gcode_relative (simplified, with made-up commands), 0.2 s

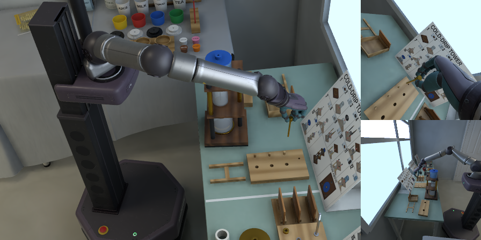R 736 -57 214, 0 0 -100, 80 59 0, 9, tips 15 33 124, 24 57 126, 6 57 126, -10 41 60, -21 40 54. Base. Camera 726 -1293 1490, -21 66 -72, 97 20 -10

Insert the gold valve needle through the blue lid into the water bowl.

G91 G1 X-27.0 Y11.0 Z35.8 A-0.1 B-0.2 C4.0 S0.0
